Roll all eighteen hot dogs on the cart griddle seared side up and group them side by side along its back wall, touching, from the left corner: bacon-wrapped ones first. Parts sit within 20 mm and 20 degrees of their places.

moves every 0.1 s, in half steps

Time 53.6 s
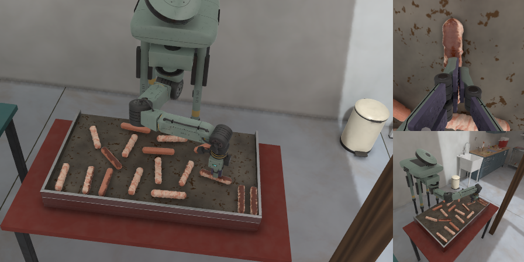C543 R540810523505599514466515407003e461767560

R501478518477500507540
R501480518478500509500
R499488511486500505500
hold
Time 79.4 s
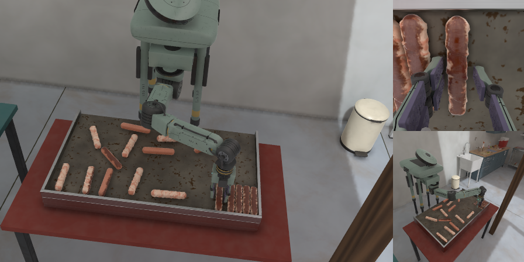C543 R543815501500600500400500509040e473767557

R494430500500508500500
R487436501500518500500
R476452500500528500500e492470512
R466470498500536500500e480474513
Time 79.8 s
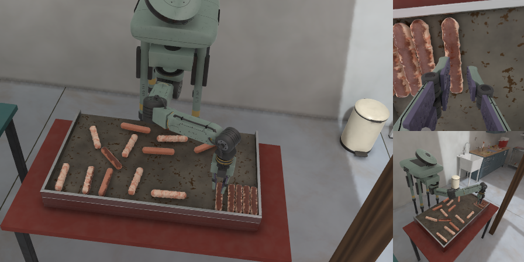C543 R541802501500600500402500520018e474762559

R458482498500538500500
R453490499500538500500
R449492501500540500500
R449494501500540500500
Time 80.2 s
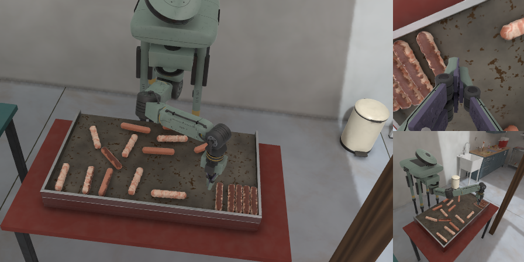C543 R531799501500600499411500546000e467759561

R452496501500538500500
R452498501500538500500e467488514
R450498499501538501500e467488517
R450498499501538501500e470488517
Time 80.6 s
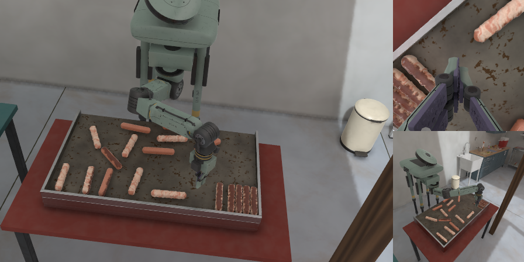C543 R521799501500600499427500569000e459757564

R450500499500538500500
R449502501500538500500
R449500501501538499500
R452500501501538499500
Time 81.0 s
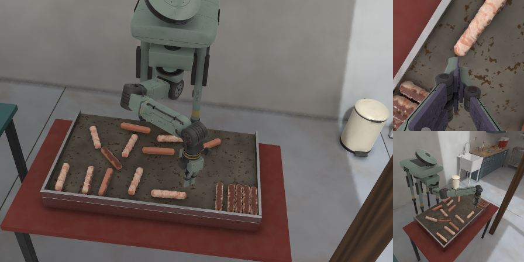C543 R511799501500600500449500586000e452756568

R450502499500538500500
R449504501500538500500
R450504499501538501500e470512511
R452504501501538501500e471514510
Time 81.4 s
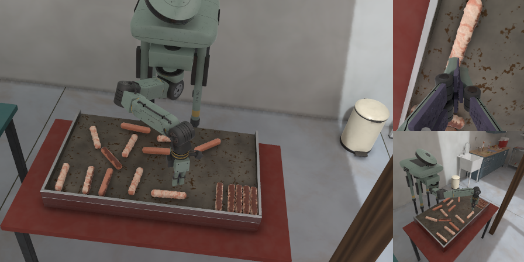C543 R500799501500600500474500597000e446756571

R456504499500538500500
R462502500500536500500
R470504500500532500500
R482508501500526500500
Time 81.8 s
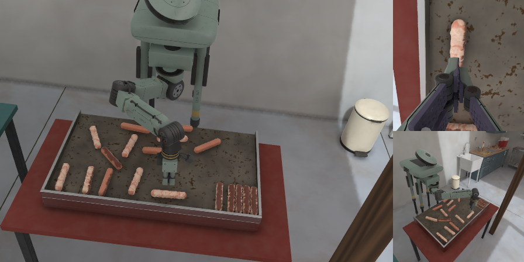C543 R492800501500600500500500600000e441757573

R492506500
hold
hold
hold
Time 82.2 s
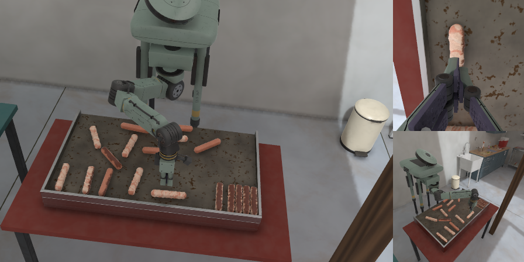C543 R491801501500600500506500600000e440757573

R504514496493500501500
R509528492486498502500e484512504
R510534491483498502500e476528503
R512534489482498501500e477528502
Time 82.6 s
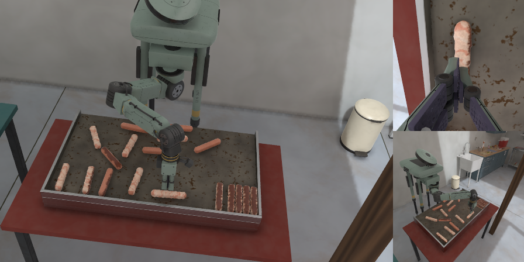C543 R493806499499600491505509599000e437760574

R509532489484498501500e481520503
R506526492487498501500
R504522496492498500500
R503522500
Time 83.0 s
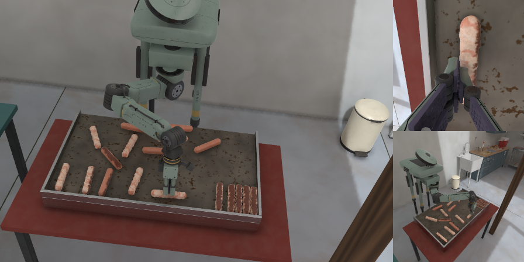C543 R494811498499598483503517598000e434763574

R501514504
R499506511
R500506530
R501508548
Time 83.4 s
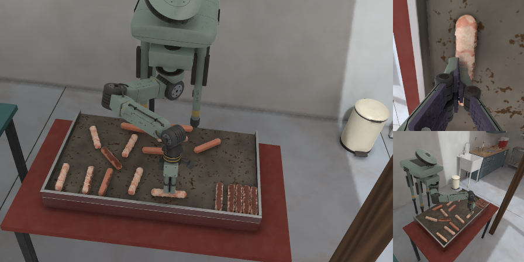C543 R494812502499598482503518598000e432763576

R502510552
R501510545e479494522
R500498527e489490515
R500486508e501490504
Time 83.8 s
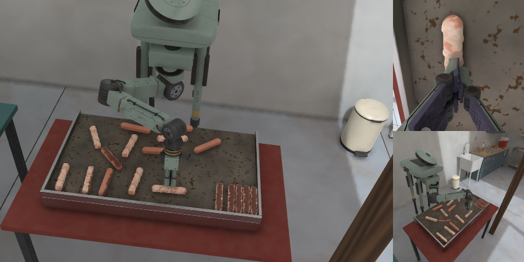C543 R495812509499598482503518598000e428762580

R500486479e515496489
R498496459e522502480
R497510464
R499516487
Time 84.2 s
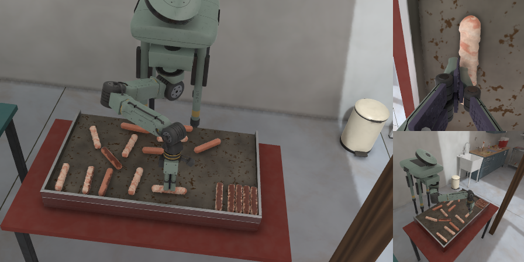C543 R494812503499599483503517598000e431762577

R500512503
R501506513
R502506528
R502508547
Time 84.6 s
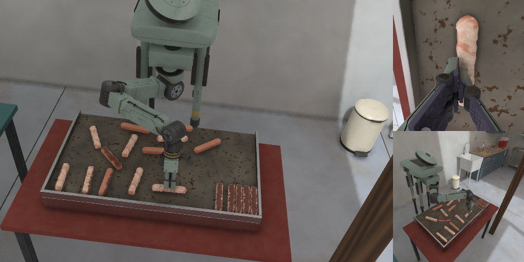C543 R494812507499598482503518598000e430763579

R502510555
R502512550e478496523
R500500530e489490515
R500486508
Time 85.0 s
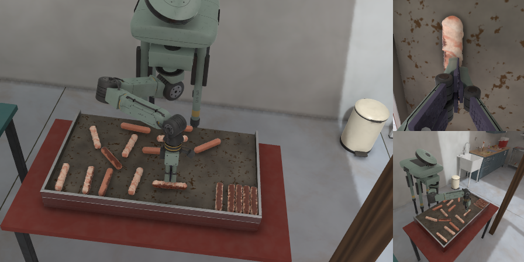C543 R495812515499598482503518598000e426761583

R500486479
R500496459
R499510466
R501516486
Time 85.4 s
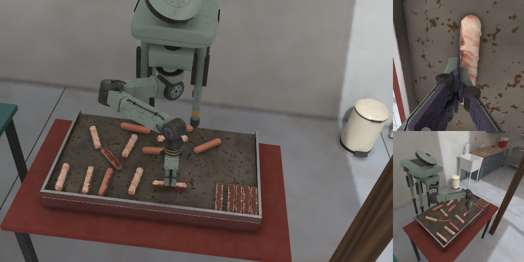C543 R495812509499599483503517598000e428762580

R500512503
R501506513
R500506530
R501508548e480490526
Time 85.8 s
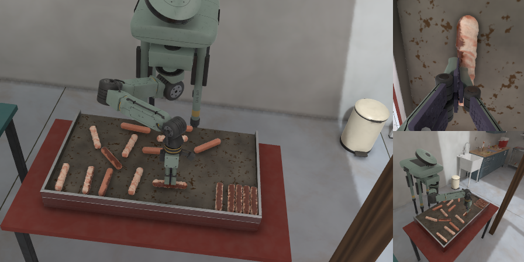C543 R495812513499598482503518598000e427762581

R502510555
R502510550
R502498528
R501486510503500500540
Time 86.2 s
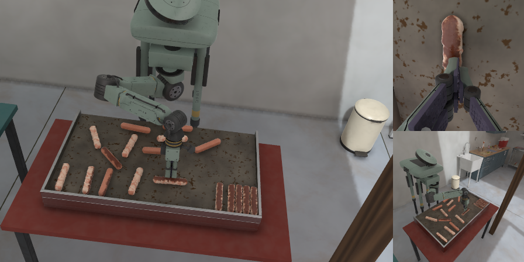C543 R495812521499598482503518598000e423761586

R503478494510500499540
R503478486518500499540
R505478482524500500540
R506480483524500500500
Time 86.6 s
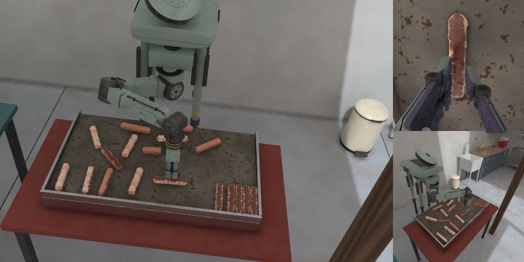C543 R496807518500600495503505600022e428760582

R505488490516500499500
hold
hold
hold
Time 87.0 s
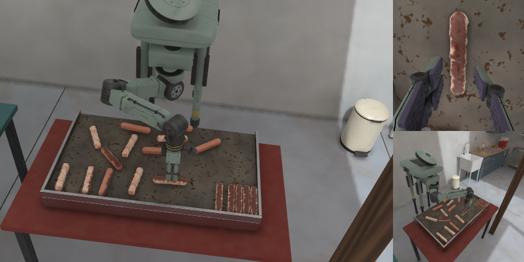C543 R496806517500600500503500600042e431760579

R494516500
R492532500
R492542500e489512502
R497542500500500500484
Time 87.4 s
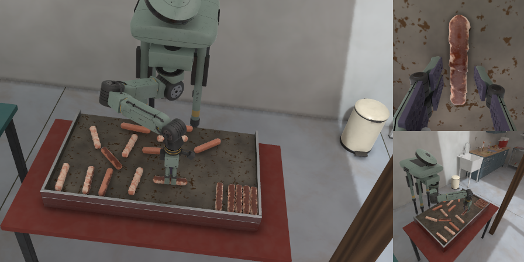C543 R495812517500600500503500600042e430762579

R499536501
R501526501
R500512500
hold
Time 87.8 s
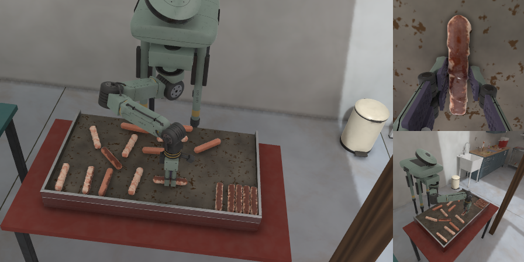C543 R495816517500600500503500600028e429764579

hold
R500474500
R501446499500498500500
R504442499500490500500
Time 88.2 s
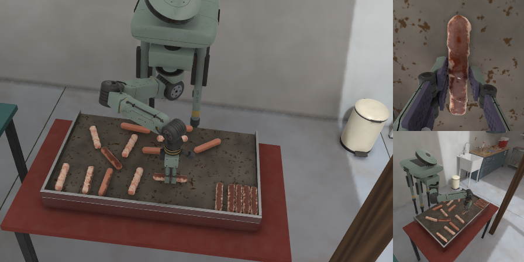C543 R495810517500600500502500600028e429762579

R510458499500482500500
R516474496500472500500e516492491
R522482494500466500500e519494488
R526488493500462500500e522498483
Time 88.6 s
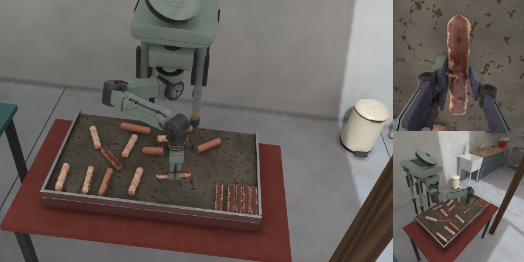C543 R498805516500600500482500598028e432761577

R530492491500462500500
R531494493500464500500
R531494493500462500500
R531494493499462501500
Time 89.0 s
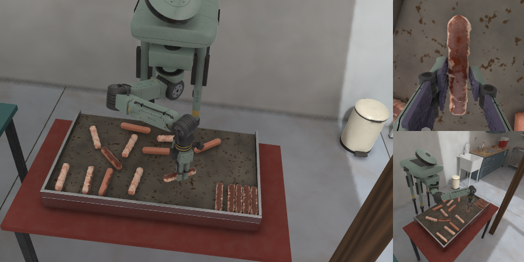C543 R505803515500600500455500590028e437762573

R532496490499462501500
R530498491500464500500
R531500493500462500500e525504483
R530500491500464500500e525502486
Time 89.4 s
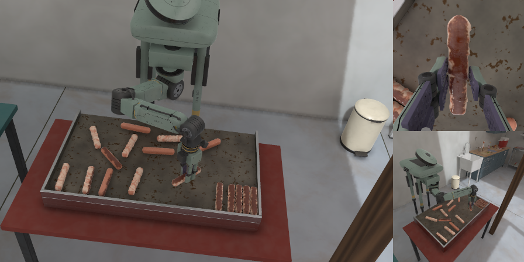C543 R511803513499600500433500574028e442763569

R533500492500462500500e526504484
R530500491500464500500e523510484
R531502493499462499500e522508485
R533502492499462499500
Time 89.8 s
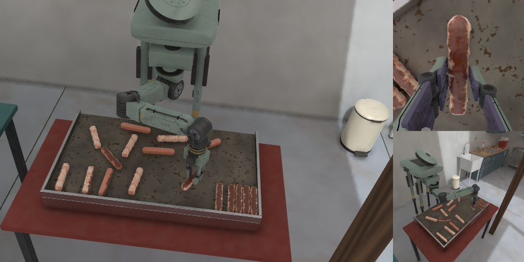C543 R518803512500600499416500554028e448764566

R532504490500464500500
R530504491500464500500
R531506493500462500500
R527506494500462500500
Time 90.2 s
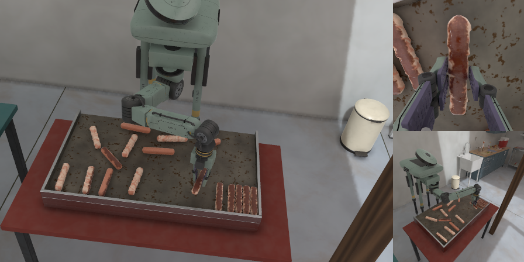C543 R524804510500600500404500529028e453767562

R524508494500464500500e519506491
R517510495500470500500e513504494
R511510498500476500500e509506495
R507506499500486500500e504502499
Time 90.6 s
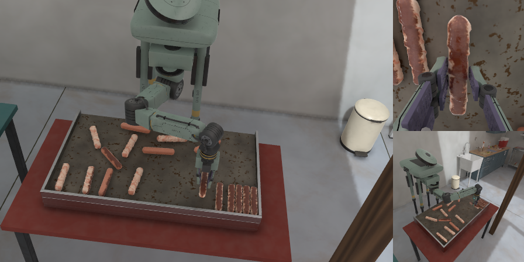C543 R528806509500600500400500509028e457768561

R501502499
hold
hold
R517510477
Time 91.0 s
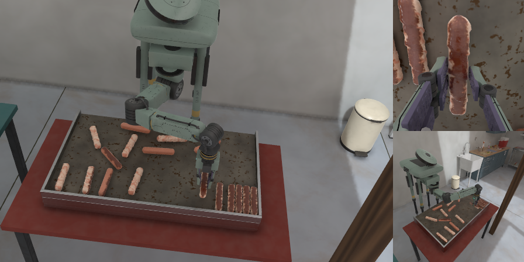C543 R528807509500600500400500508028e457768561

R532524455
R530542459
R516550480
R513540494
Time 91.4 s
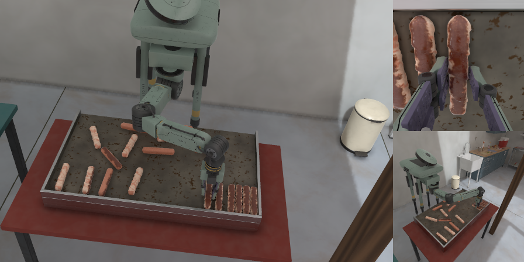C543 R533815502500600500400500509028e464772557

R517522498
R520508498
R516504499499500499512
R510504499
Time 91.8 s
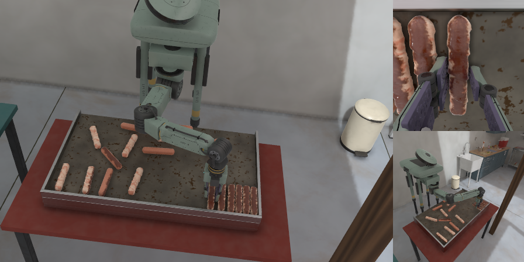C543 R536817502500600500400500508031e466774556

hold
hold
hold
hold
